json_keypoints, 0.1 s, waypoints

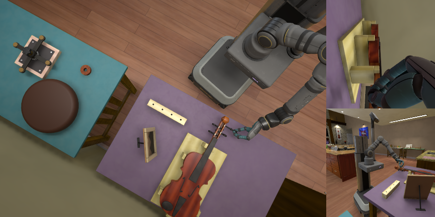R 467 198 93, 44 -63 -65, 90 24 37, 1, tips 13 32 104, 17 44 105, 3 46 105. Base. Camera 679 -85 1108, -6 -5 -100, -67 74 0
{"arm": {"points": [414.4, 273.0, 170.3, 457.5, 195.4, 88.9, 476.2, 200.4, 96.7], "thumb": [13.2, 31.6, 103.8], "index": [17.4, 44.5, 105.5], "middle": [3.4, 45.6, 104.7]}, "base": [0.0, 0.0, 0.000]}

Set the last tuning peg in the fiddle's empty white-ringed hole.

{"arm": {"points": [415.7, 264.0, 169.5, 459.9, 186.6, 88.6, 477.8, 191.5, 96.1], "thumb": [18.5, 65.7, 83.4], "index": [15.7, 20.3, 91.5], "middle": [4.4, 34.6, 98.8]}, "base": [0.0, 0.1, 0.001]}
